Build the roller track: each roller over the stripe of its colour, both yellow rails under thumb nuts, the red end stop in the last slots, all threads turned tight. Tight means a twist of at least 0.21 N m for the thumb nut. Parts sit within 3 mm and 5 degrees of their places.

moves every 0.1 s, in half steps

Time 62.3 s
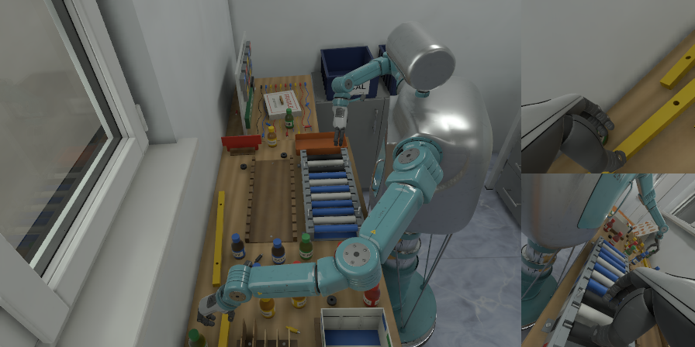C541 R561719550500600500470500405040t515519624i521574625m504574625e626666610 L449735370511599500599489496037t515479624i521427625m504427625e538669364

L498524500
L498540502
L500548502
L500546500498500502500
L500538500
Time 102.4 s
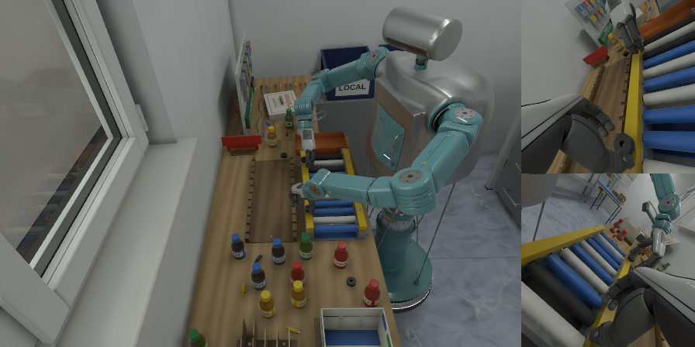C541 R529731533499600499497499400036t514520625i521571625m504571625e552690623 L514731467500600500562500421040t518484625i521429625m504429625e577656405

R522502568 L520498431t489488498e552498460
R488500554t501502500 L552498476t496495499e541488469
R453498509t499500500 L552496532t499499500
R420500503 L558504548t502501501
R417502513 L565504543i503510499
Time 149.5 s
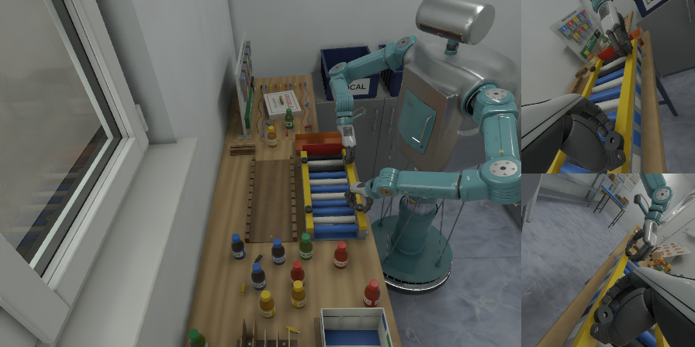C541 R568732536501600499496500400032t516524625i521570625m504570625e574688631 L565732466500600500561500421032t515477625i521430625m504430625e637661414

Rt500506500m500495500 Lt500494500m500505500
Rt500508498i500496499m500498499 Lt501492498i500504499m500501499
Rt501518494i500492497m500497498 Lt502482494i500509497m500502498
Rt503529489i500485494m501493497 Lt503471489i499516494m500506497
R500498498500502500500t503530488i499483494m501492497 L498500502500502500500t504469488i499517494m500507498
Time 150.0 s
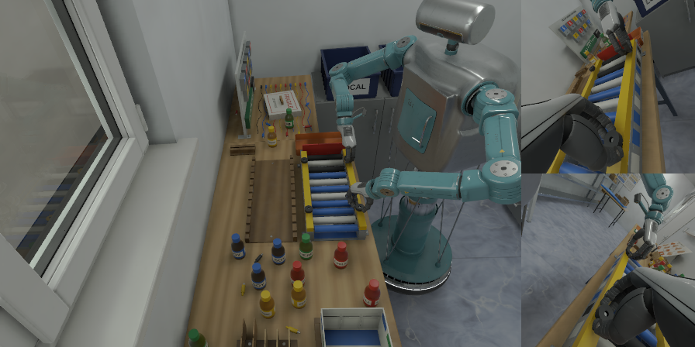C541 R568733536501600500496500400020t516529624i521564624m504565624e574688632 L565733466500600500561500421021t515471624i521434625m504435623e637661414

R500498496500516500500t502531488i499482494m501490497 L498498502500516500500t504469488i499520493m500508498
R500498496500530500500 L498498502500532500500
R498498496500540500500i499482494 L498498502500540500500
R498498498500542500500t504531487i499483494m500490496 L498500502500544500500
R496498498500544502500 L498500504500544500500t500469488
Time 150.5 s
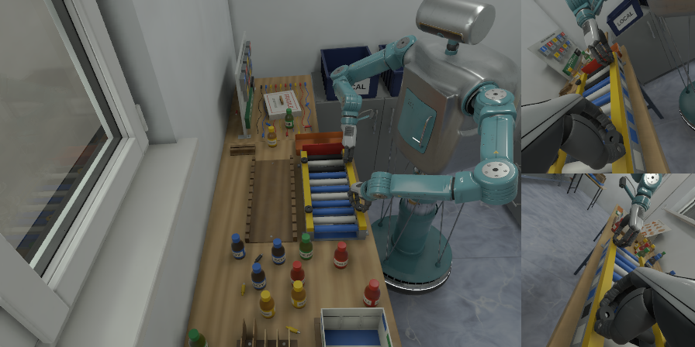C541 R569733536501600500467501406019t512530624i521562624m505566625e576691631 L565733466500600499535499406020t520470624i521435625m504437624e633663416

R494500499500542502500 L500500504502542500500
R492498499498528502500 L498498504502528500500t496470488
Rt510531487i499486494m500488495
R492498501500506502500 L498500504500504500500
Lt494471488
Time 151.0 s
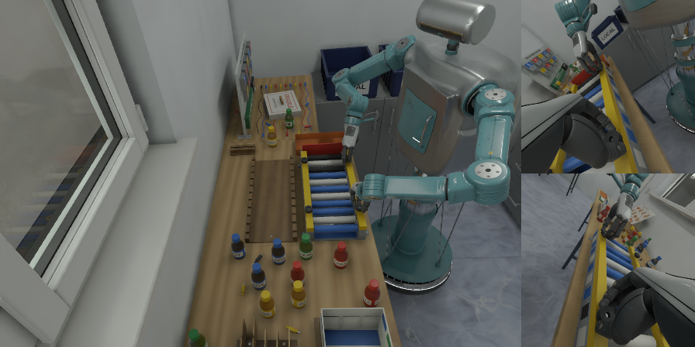C541 R569733535501600500452500412018t511530623i523560624m505566625e578695629 L565733466500600500520500402019t521470624i521435625m504437624e630665418

R492498501500502500500t512531487i498487495
Lt493471488
hold
R492498501500504502500 L498498504500504500500t492471487
R492498501500518502500 L498500504500518500500
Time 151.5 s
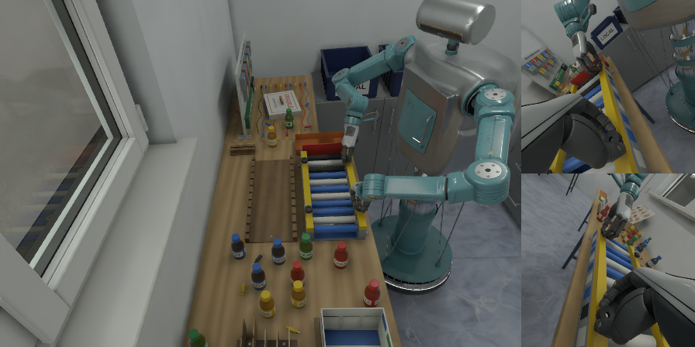C541 R569733535501600500451500413018t513530624i522561624m505566625e578695629 L565732466500600500518500402019t520470624i521435625m504437624e630664418

R492498501500532500500e502512486 L498500504500532500500t491471487m501507497e473500513
R492498501500528500500e501508488 L498500504500526500500
Rt511531487
L498498504500506500500
Lt490471488
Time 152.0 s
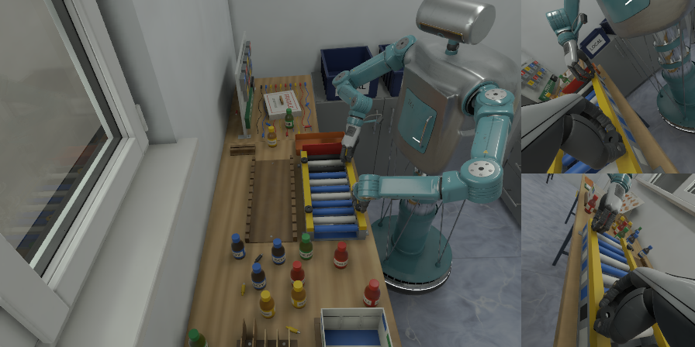C541 R569733535501600500440501420018t514530624i522561624m505566625e578697627 L565733466500600500504500400019t520470624i521435625m504437624e626664420

hold
L498500504500504500500t489471487
L498500504500518500500
Rm500486494 L496500504500532500500
L496500504500528500500
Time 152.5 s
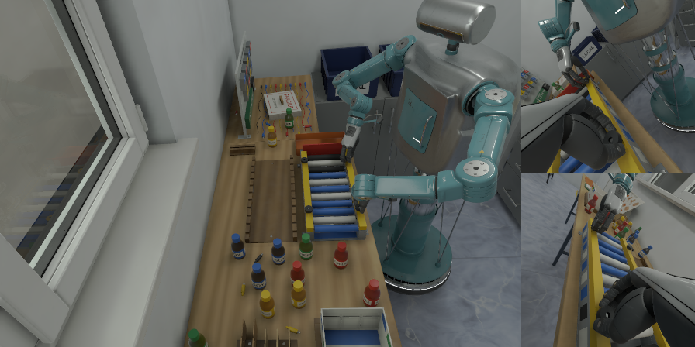C541 R569733535501600500440501420018t515530624i522561624m505566625e578697627 L565733466500600500491500400019t519470624i521435625m504437624e624665421

Lt488471487
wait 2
Rt506518494i499492497m499492497 L496498504t492483494i500510497m501504498
Rt501502500i500499500m500499500 Lt499498500i500501500m500501500
Rt500499500i500501500m500501500 Lt500501500i500499500m500499500
Rt500499500i500502500m501501500 Lt499501500i500498500m500498500
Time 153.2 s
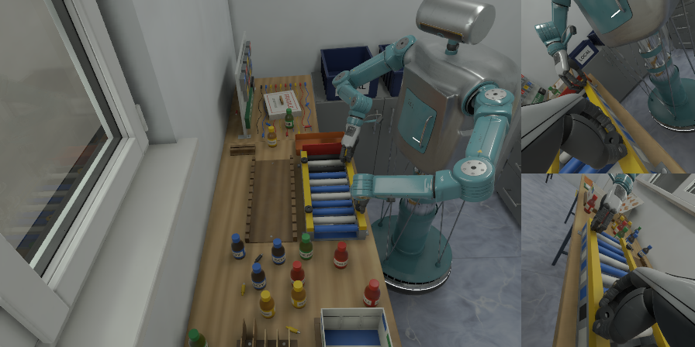C541 R569732535501600500439500421023t515527624i523562625m505568625e578697627 L565732466500600500488500401023t521473624i521434625m504436624e623665422

R494498503t500499500i500502500m500502500 Lt498501499i500498500m500497500
Rt500498500i500502500m500503500 L498498502t498501499i500497500m500497500
Rt500494500i499506500m500505500 Lt496505500i500496500m500496501
R498498500i499507500m499503500 Lt494505500m500496501
R502490500500498500500t500497500i498507501m499500500 L502496498t494504500
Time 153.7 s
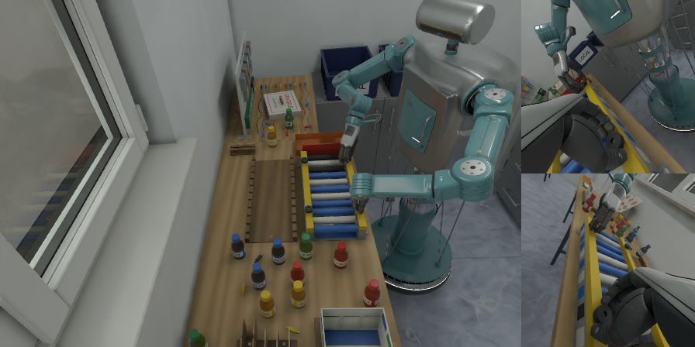C541 R568732536501600500439500421034t515522624i522570625m505572625e578696627 L565732466500600500487500401033t517478624i521430625m504430625e623665422

R504476502500496498500i499503501 L503488494500498498500t497501500
R498454514i499500500m500499500 L505474493m500499500
R485438532i500499500 L506462497t500499500
R476438551t500501500 L508448497
R467444564 L509438495e515468488
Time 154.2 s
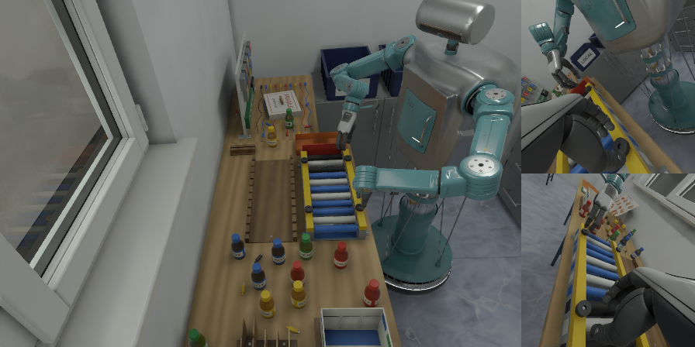C541 R565720542501600500440501420034t515522624i521572625m504571625e576689633 L566724465501600500488500401034t515478624i521429625m504429625e625662420

R464452573 L510434497
R462456575 L510436497
R464458571 L508444497
R465462564 L507454495
R473472549 L506468497
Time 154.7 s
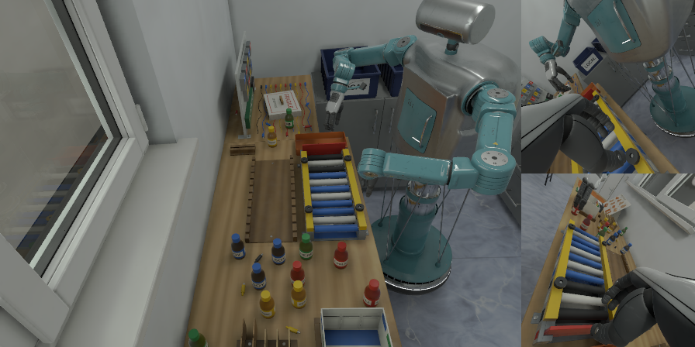C541 R555707562501600500440501420034t515522624i521571625m504571625e581677650 L569707464501600499488500401034t515478624i521429625m504429625e628655418

R484484532 L502480500
R494492515 L500492500
hold
hold
L500500500
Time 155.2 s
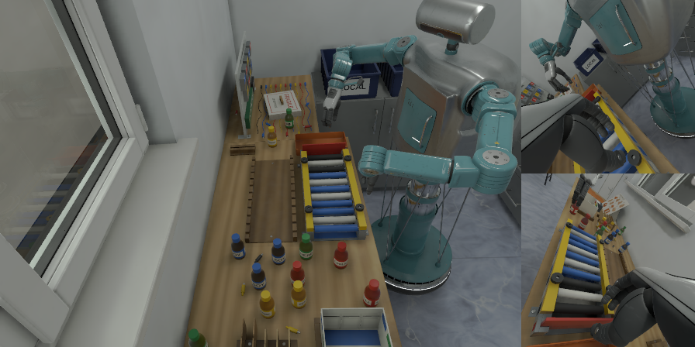C541 R554706565502600500440501420034t515522624i521571625m504571625e583674654 L569706464501600500488500401034t515478624i521429625m504429625e628655418

hold
hold
hold
hold
hold
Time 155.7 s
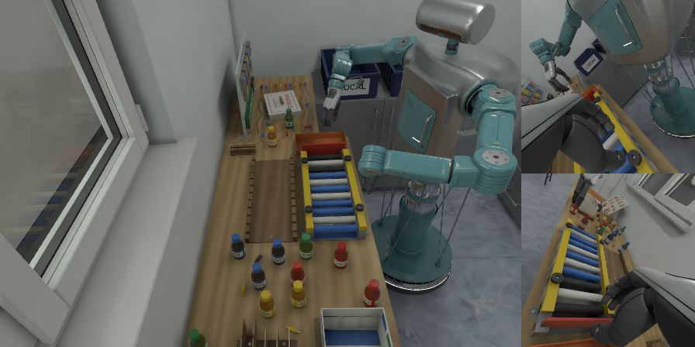C541 R554706565502600500440501420034t515522624i521571625m504571625e583674654 L569706464501600500488500401034t515478624i521429625m504429625e628655418

done
